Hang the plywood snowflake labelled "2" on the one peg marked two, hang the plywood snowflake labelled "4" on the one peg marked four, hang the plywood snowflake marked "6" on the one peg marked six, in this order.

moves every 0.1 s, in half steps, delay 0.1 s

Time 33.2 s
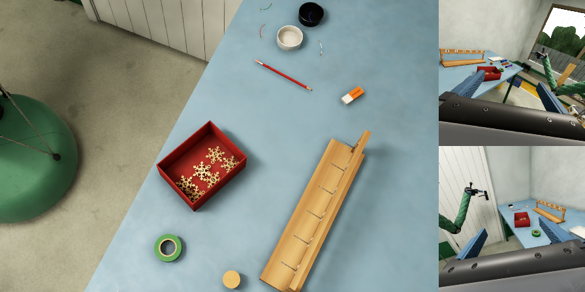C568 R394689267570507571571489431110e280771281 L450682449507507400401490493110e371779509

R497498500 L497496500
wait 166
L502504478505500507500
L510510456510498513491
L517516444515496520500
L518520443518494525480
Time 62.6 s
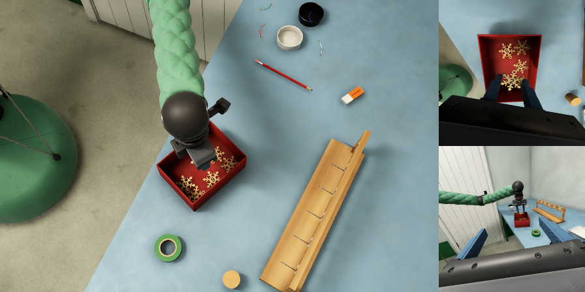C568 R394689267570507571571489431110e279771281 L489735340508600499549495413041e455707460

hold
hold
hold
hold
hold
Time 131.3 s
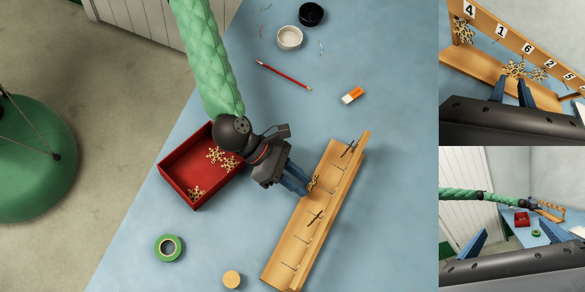C568 R394689267570507571571489431110e279771280 L550742324578544455464472411026e460692464

hold
hold
hold
hold
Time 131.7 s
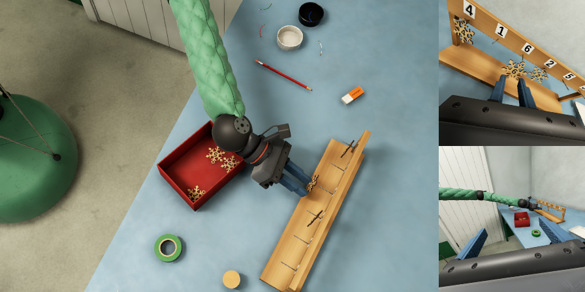C568 R394689267570507571571489431110e279771280 L550742324578544455464472411026e460692464

hold
hold
hold
hold
hold
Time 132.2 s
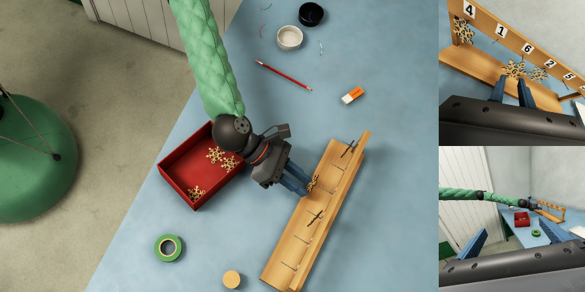C568 R394689267570507571571489431110e279771280 L550742324578544455464472411026e460692464

hold
L501498498
L507500495
L507500495
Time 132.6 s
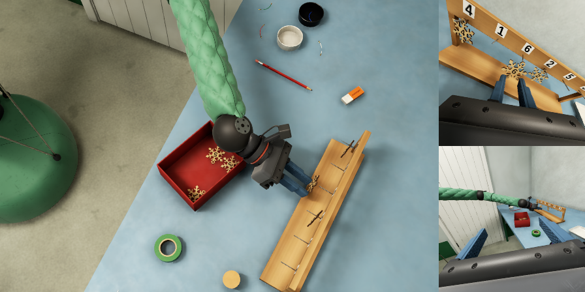C568 R394689267570507571571489431110e279771280 L550742323578544455464472411026e460692464

L505498497
L504498498
L503498497
L505498497
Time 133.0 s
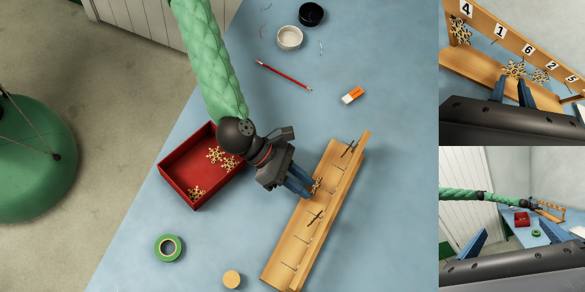C568 R394689267570507571571489431110e279771280 L552743323578544455464472411026e460693462

L507498495
L511498493
L511498493
L509498495
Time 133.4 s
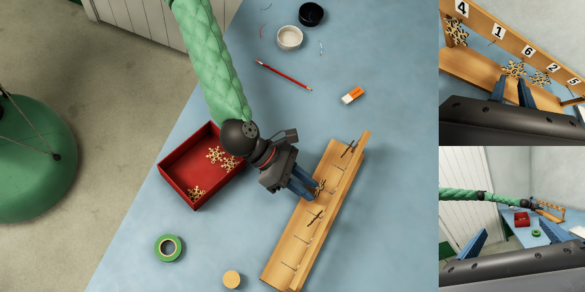C568 R394689267570507571571489431110e279771280 L554743321578544455464472411026e460693460

L508498496
L505498497
L503498497
hold
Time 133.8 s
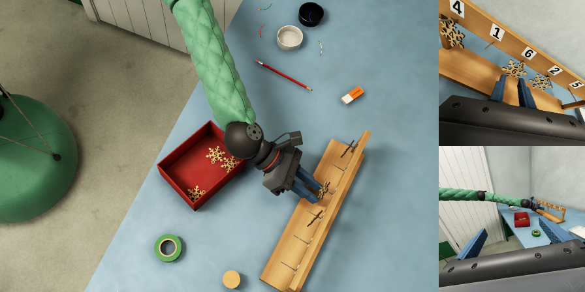C568 R394689267570507571571489431110e279771280 L556744320578544455464472411026e460693458

hold
hold
hold
hold
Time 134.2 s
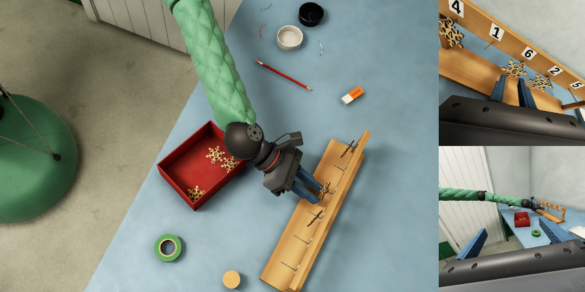C568 R394689267570507571571489431110e279771280 L556744320578544455464472411026e459693458

hold
hold
hold
hold
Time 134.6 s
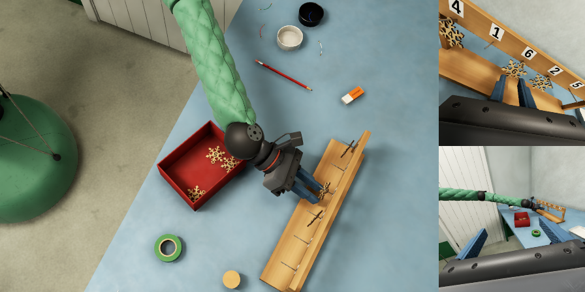C568 R394689267570507571571489431110e279771280 L556744320578544455464472411026e459693458

hold
hold
hold
hold
hold
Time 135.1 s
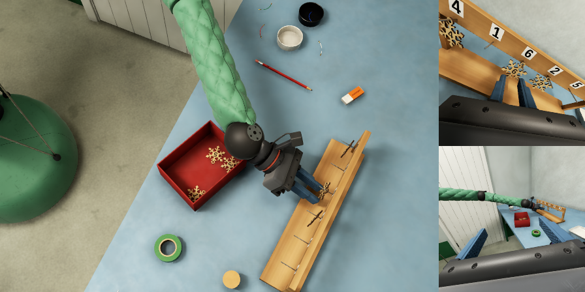C568 R394689267570507571571489431110e279771280 L556744320578544455464472411026e459693458

hold
hold
hold
hold
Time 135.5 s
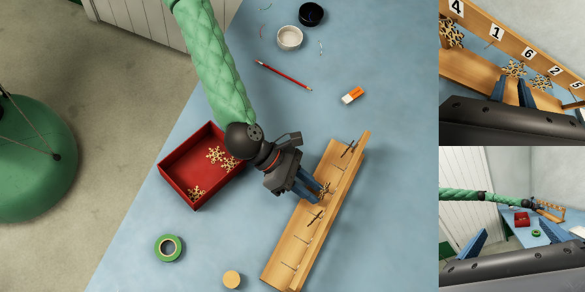C568 R394689267570507571571489431110e279771280 L556744320578544455464472411026e459693458

hold
hold
hold
hold
hold
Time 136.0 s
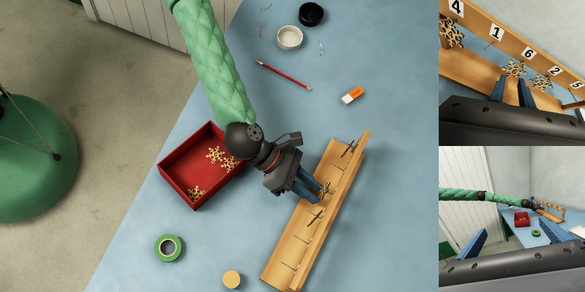C568 R394689267570507571571489431110e279771280 L556744320578544455464472411026e459693458

hold
hold
hold
hold
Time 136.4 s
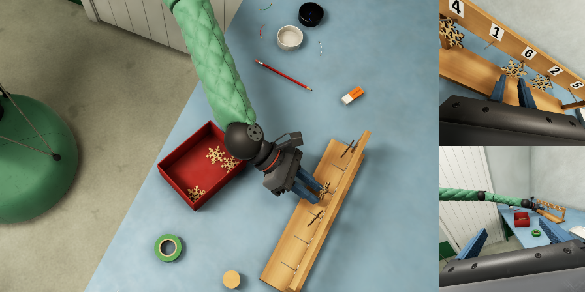C568 R394689267570507571571489431110e279771280 L556744320578544455464472411026e459693458

hold
hold
hold
hold
hold
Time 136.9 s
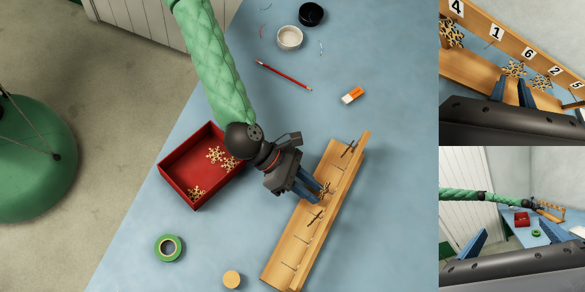C568 R394689267570507571571489431110e279771280 L556744320578544455464472411026e459693458

hold
hold
hold
hold
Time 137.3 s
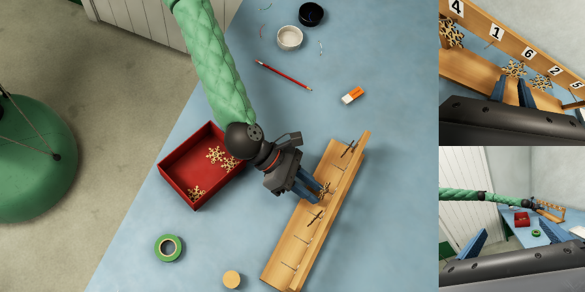C568 R394689267570507571571489431110e279771280 L556744320578544455464472411026e459693458

hold
hold
hold
hold
L499496502500500500510
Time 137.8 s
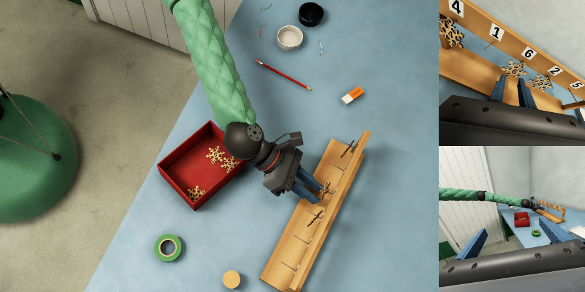C568 R394689267570507571571489431110e279771280 L556744320578544455464472411026e459693458

hold
hold
L497496500
hold
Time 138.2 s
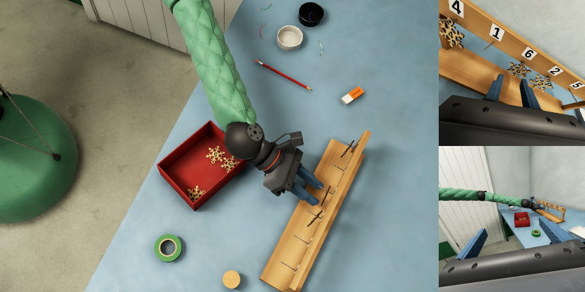C568 R394689267570507571571489431110e279771280 L557744320578544455464472411036e460693458

L496494502
L491492505
L480488512e501498498
L468484517e501494511
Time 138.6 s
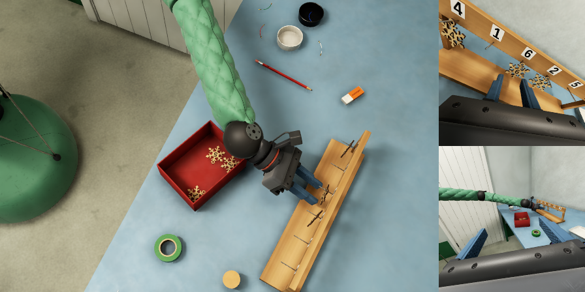C568 R394689267570507571571489431110e279771280 L555743321578544455464472411036e460693458

L456474526503500503500
L445466532511502506500
L445456532520506511500
L447452529527510517500
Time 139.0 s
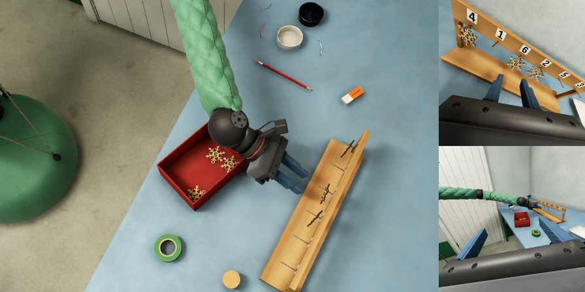C568 R394689267570507571571489431110e279771280 L546738326576548456464475410036e460689467

L454446524532512521500e512426502
L459448521533512522500e509424495
L464448519531514523500
L464450519528514523500
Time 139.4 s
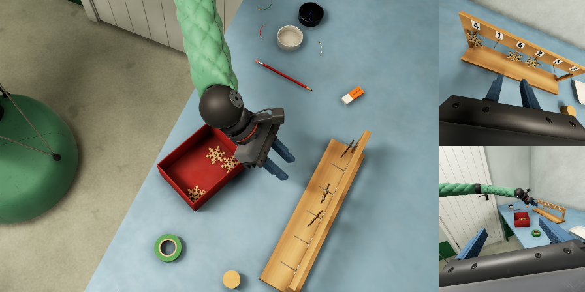C568 R394689267570507571571489431110e279771280 L537728331565566463459490409036e462675471

L464448519523512519500
L464450519520510516500
L464454519515508513500
L468458517511506509500
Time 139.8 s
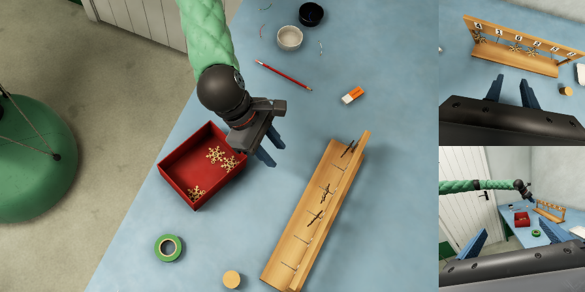C568 R394689267570507571571489431110e279771280 L530718335553579470452498412036e462665473

L476472514506504505500
L488484505
hold
hold
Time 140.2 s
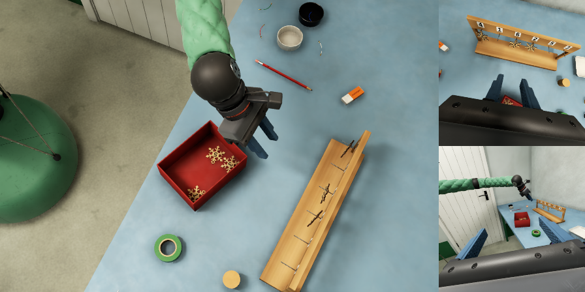C568 R394689267570507571571489431110e279771280 L526714338550582471450500413036e462661475

hold
hold
hold
hold
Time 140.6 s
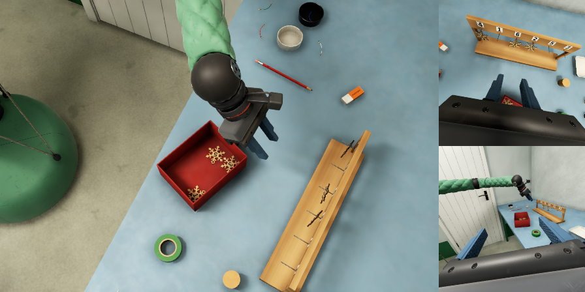C568 R394689267570507571571489431110e279771280 L526714337550582471450500413036e462661475

hold
hold
hold
hold
hold
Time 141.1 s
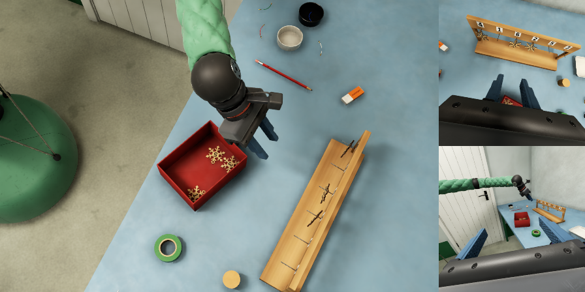C568 R394689267570507571571489431110e279771280 L526714337550582471450500413036e462661475

hold
hold
hold
hold
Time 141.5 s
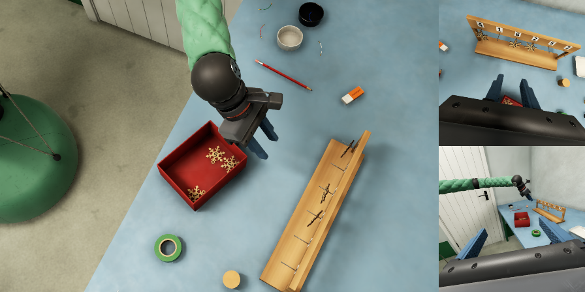C568 R394689267570507571571489431110e279771280 L526714337550582471450500413036e462661475

hold
hold
hold
hold
hold
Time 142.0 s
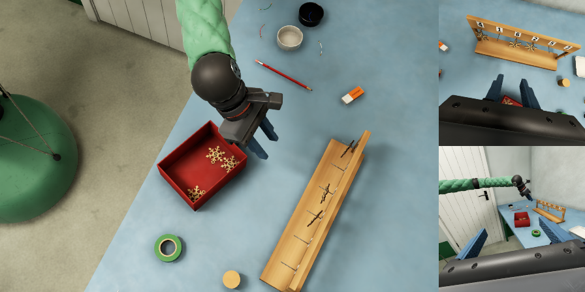C568 R394689267570507571571489431110e279771280 L526714337550582471450500413036e462661475

hold
hold
hold
hold
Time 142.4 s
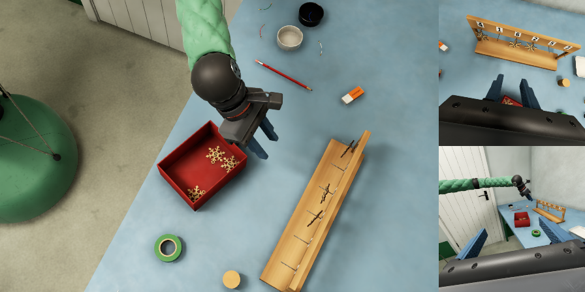C568 R394689267570507571571489431110e279771280 L526714337550582471450500413036e462661475

hold
hold
hold
hold
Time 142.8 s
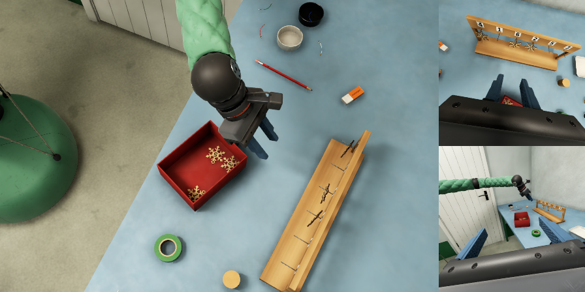C568 R394689267570507571571489431110e279771280 L526714337550582471450500413036e462661475

hold
hold
hold
hold
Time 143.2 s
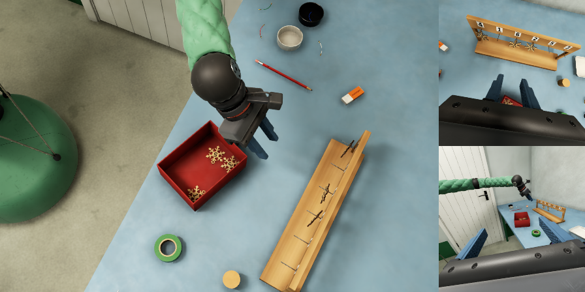C568 R394689267570507571571489431110e279771280 L526714337550582471450500413036e462661475

done
